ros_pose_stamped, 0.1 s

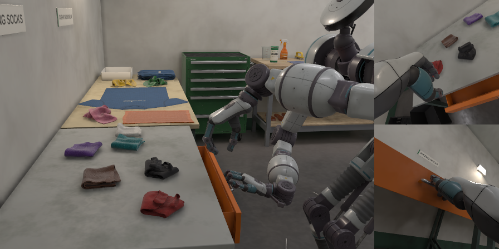R 590 -4 650, 87 -10 -48, 45 -23 86, 0, tips 83 117 98, 33 101 130, 7 104 137. L 684 259 974, 0 0 -100, -100 -7 0, 34, tips 21 -31 153, 30 -85 154, 6 -85 155. Base. Camera 947 1321 1394, -13 -94 -30, -99 13 1
right_pose: {position: {x: 0.5900, y: -0.0036, z: 0.6496}, orientation: {x: 0.689, y: 0.516, z: 0.372, w: 0.347}}
right_gripper: {position: 0.0000}
right_thumb: {thumb_x: 0.0828, thumb_y: 0.1174, thumb_z: 0.0983}
right_index: {index_x: 0.0332, index_y: 0.1009, index_z: 0.1300}
right_middle: {middle_x: 0.0066, middle_y: 0.1043, middle_z: 0.1368}
left_pose: {position: {x: 0.6842, y: 0.2590, z: 0.9742}, orientation: {x: 0.730, y: -0.683, z: -0.002, w: 0.001}}
left_gripper: {position: 0.0337}
left_thumb: {thumb_x: 0.0214, thumb_y: -0.0310, thumb_z: 0.1531}
left_index: {index_x: 0.0297, index_y: -0.0850, index_z: 0.1544}
left_middle: {middle_x: 0.0059, middle_y: -0.0853, middle_z: 0.1546}
base: {forward: 0.0000, left: 0.0000, turn_left: 0.000}

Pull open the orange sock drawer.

right_pose: {position: {x: 0.5642, y: -0.0051, z: 0.6469}, orientation: {x: 0.681, y: 0.520, z: 0.385, w: 0.344}}
right_thumb: {thumb_x: 0.0829, thumb_y: 0.1173, thumb_z: 0.0983}
right_index: {index_x: 0.0325, index_y: 0.0983, index_z: 0.1297}
right_middle: {middle_x: 0.0060, middle_y: 0.1005, middle_z: 0.1362}
left_pose: {position: {x: 0.6838, y: 0.2588, z: 0.9748}, orientation: {x: 0.730, y: -0.683, z: -0.003, w: 0.000}}
left_gripper: {position: 0.0338}
left_thumb: {thumb_x: 0.0215, thumb_y: -0.0306, thumb_z: 0.1532}
left_index: {index_x: 0.0297, index_y: -0.0848, index_z: 0.1544}
left_middle: {middle_x: 0.0059, middle_y: -0.0855, middle_z: 0.1547}
base: {forward: 0.0002, left: 0.0000, turn_left: 0.000}
